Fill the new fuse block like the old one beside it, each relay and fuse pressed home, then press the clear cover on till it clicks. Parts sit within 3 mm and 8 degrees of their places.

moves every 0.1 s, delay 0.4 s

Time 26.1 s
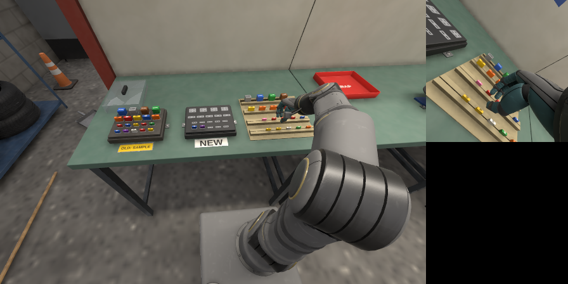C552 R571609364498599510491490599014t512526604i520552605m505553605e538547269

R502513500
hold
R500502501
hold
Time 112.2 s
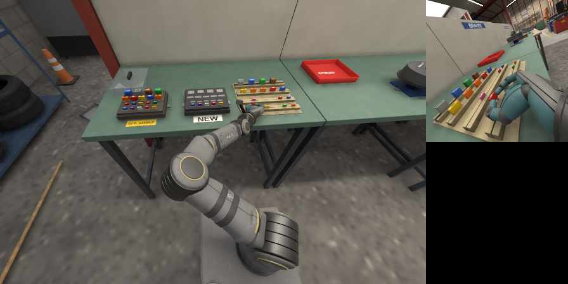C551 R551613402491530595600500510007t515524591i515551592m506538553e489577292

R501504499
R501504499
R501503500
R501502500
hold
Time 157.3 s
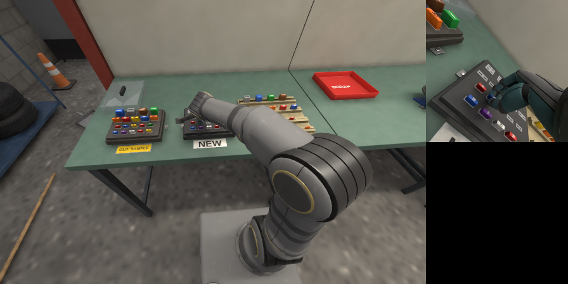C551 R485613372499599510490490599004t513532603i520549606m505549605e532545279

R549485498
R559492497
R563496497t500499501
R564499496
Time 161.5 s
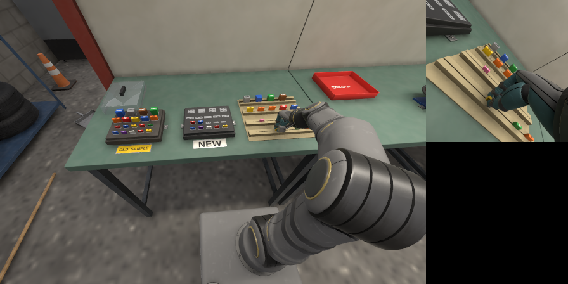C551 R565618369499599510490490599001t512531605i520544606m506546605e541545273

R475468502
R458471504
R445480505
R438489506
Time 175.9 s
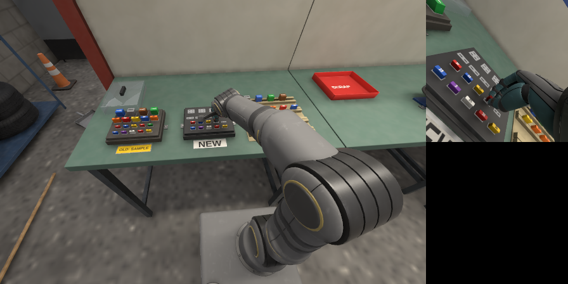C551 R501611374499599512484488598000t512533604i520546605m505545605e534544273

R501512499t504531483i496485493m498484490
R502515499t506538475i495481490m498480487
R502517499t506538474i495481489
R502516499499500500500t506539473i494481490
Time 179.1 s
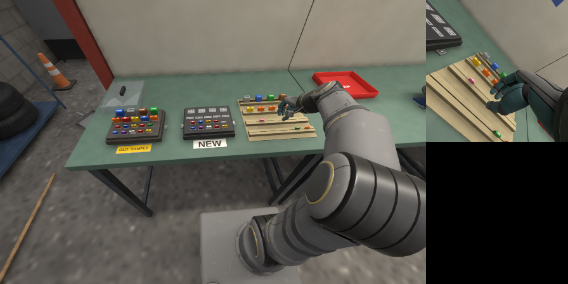C551 R568604372499599511489489599014t513526605i520553605m505552605e541545273

R506523500
R501513500
R500506500
hold
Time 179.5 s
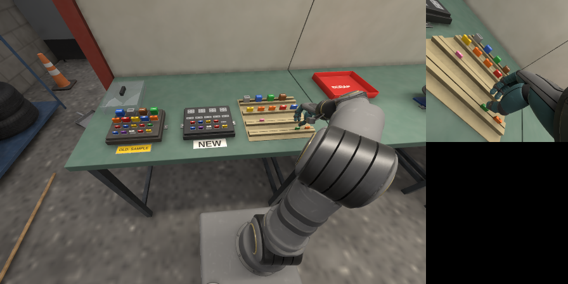C551 R585613371499599510489490599014t513526605i520553605m505552605e542547286

hold
hold
hold
hold
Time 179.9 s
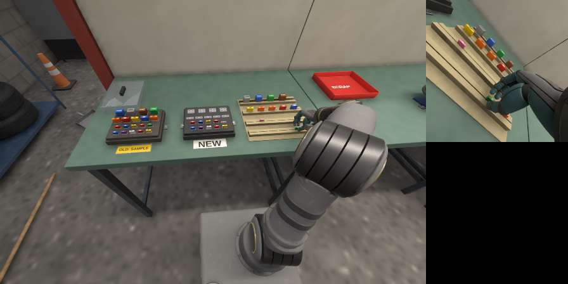C551 R586618371499599510490490599014t513526605i520553605m505552605e542547287

R499500500
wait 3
R500500501t500503500i500498500m500498500
Rt500505500i500496500m500496500
Rt500505500
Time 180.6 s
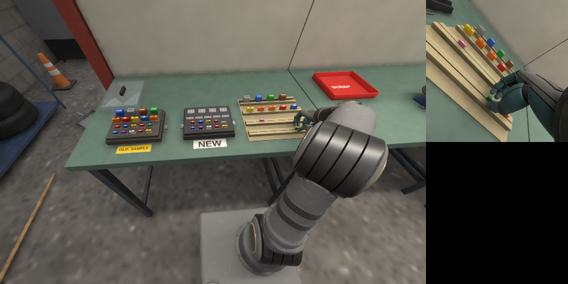C551 R586618371500599510490490599014t513526605i520553605m505552605e542547287

Rt500505500i500496500m500496500
Rt500505500i500496500m500496500
Ri500495500m500496500
Rt500500499i500495500m500501500
Rt500505498i499499499m500499499
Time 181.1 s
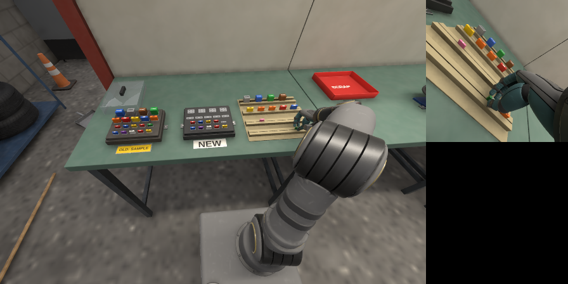C551 R586618371500599510490490599005t513531605i520549605m505548605e542547287

Rt501511496i498498498m500497498
Rt502516495i498497498m500494498
R500499500t502514495i499495498
R500494500m499494497
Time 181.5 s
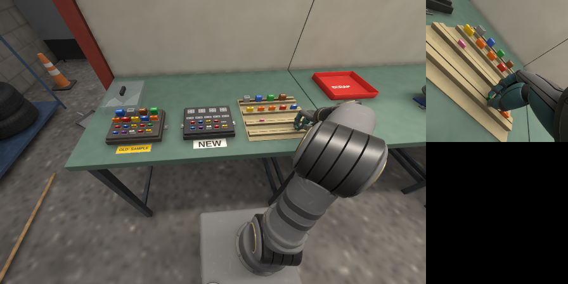C551 R586618371500599510490490599003t512531605i521546606m505548605e542547287

R499487501t501512496
R496477501
R489469502
R472468502
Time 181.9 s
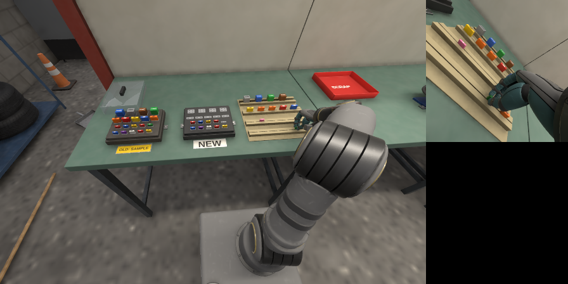C551 R586618371500599510490490599001t513533604i520547605m506547605e542547287

R454471504
R440481504
R433490505
R431496505
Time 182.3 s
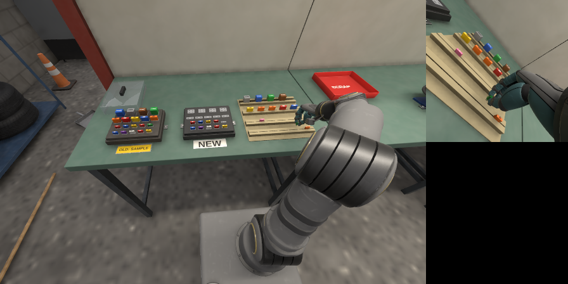C551 R583610371500599510490490599001t513533605i520547605m505547605e542546283

R430498506
R430499506
R430500505
R430500505
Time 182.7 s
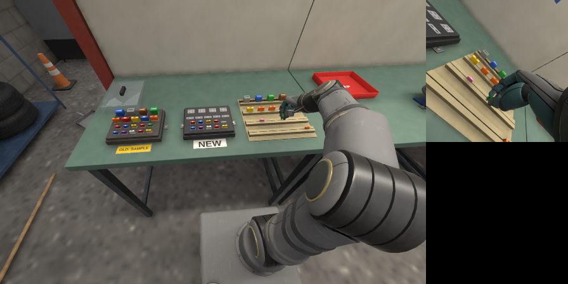C551 R561604372500599510490490599001t513533605i520547605m505547605e541545270

R430500505
R432500505
R435502505
R445506504
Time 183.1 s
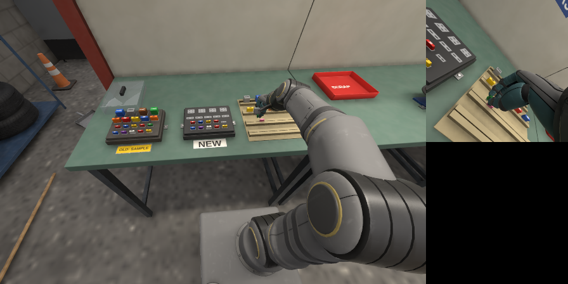C551 R537604374500599510490490599001t513533605i520547605m505547605e539545267

R457510504
R474513502
R488514501
R497510500
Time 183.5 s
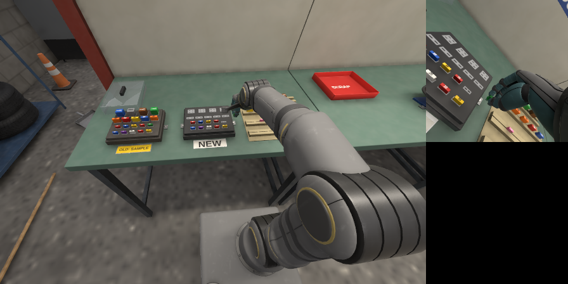C551 R518604375500599510490490599001t513533605i520547605m505547605e537544268

R500505501
hold
hold
hold
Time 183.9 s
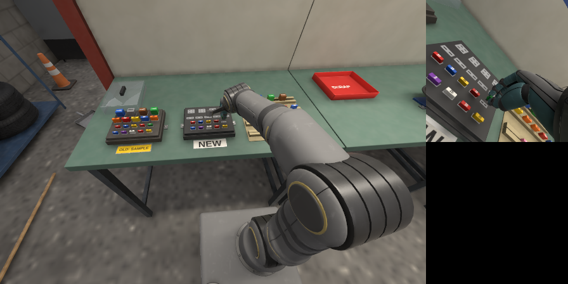C551 R509609375500599510490490599001t513533605i520547605m505547605e535544272

hold
hold
R501500500
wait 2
R501501500501499500500t501515494i498493497m500494497
R501503499501497499500i498492497m500493497
R501506499t501516493
R501508499
R501508500
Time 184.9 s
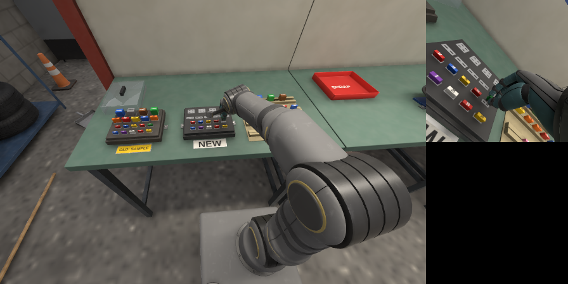C551 R509609375499599510490490599001t513533605i520547605m505547605e535544272

R501507500
R501506500
hold
hold
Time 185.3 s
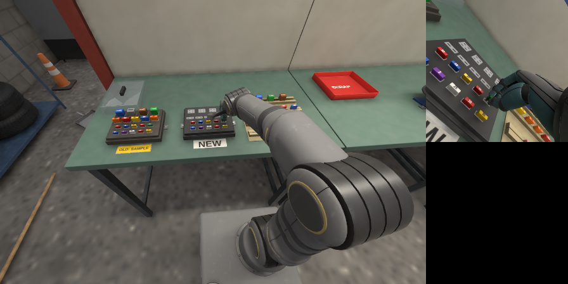C551 R509611375500599511487489599000t513534604i520547605m506547605e535544272

R501508499t502519492i498490496m499490495
R501512499t504531482i497484492m498484491
R501515499t506538474i496479489m498481488
R502517499i497479489
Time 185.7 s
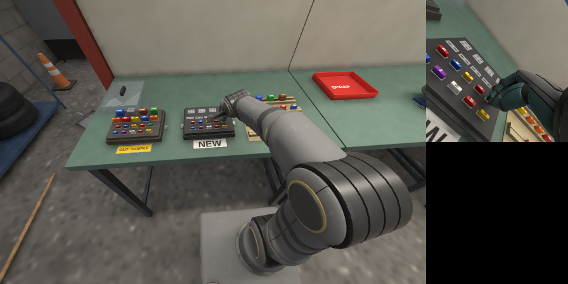C551 R509612375500599512487488598000t513534604i520547605m506547605e535544272

R502516499t507538473
hold
hold
hold
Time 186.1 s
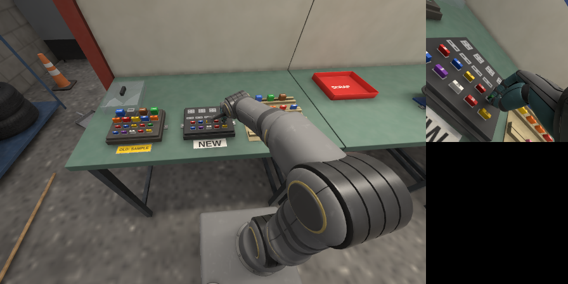C551 R509612375500599512487488598000t512535604i516546604m506546604e535544272

R502506500t505530482i497484492m499485492
R502500500t501511496i499494498m500494498
R501499500t500499500i499500500m499500500
R500498499t499499500i497501500m499501500
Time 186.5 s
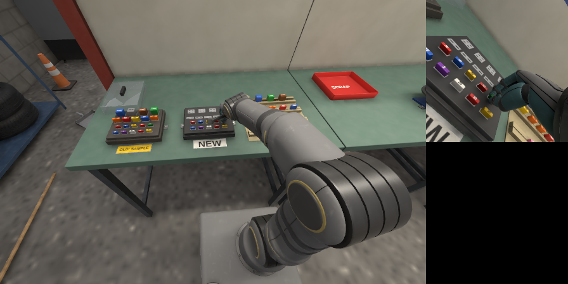C550 R509613375500599513487487598000t512536603i519547605m505547604e535544273

R501493500t499499500i499502500m499501500
R502487500t499498499i499502499m500502499
R507478504t499493500i500505500m500505500
R515473509t500491500i500506500m501507500
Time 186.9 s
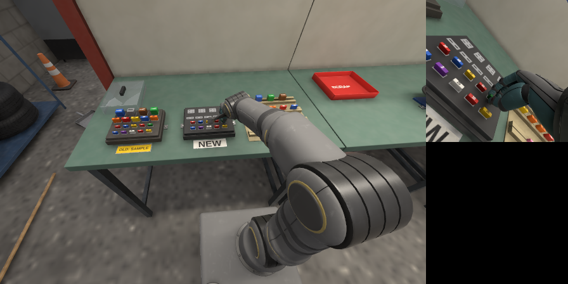C551 R509613374500599512487488599001t513534604i521548605m505548605e535544272

R531477518t500493501i500504501m501504501
R545484526499501501500i500501500
R556492532
R560496535
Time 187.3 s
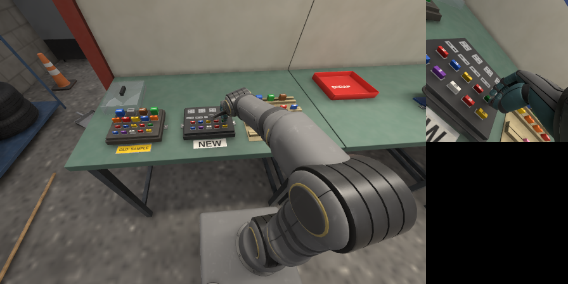C551 R510609374500599511487489599007t512532603i519551605m505551604e536544271

R561499536500501500500
R561502536
R559510534
R554519531501501500500
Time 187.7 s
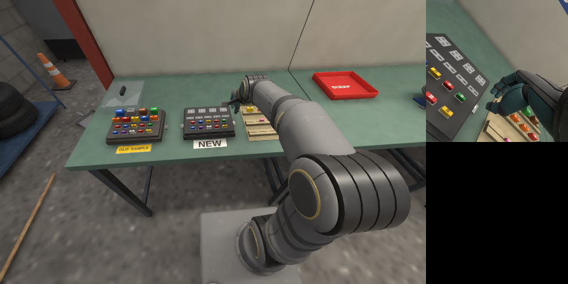C551 R525603384499599510488490599017t512524604i520554605m506555605e536545278

R540528523
R525532514
R512529507
R505522502
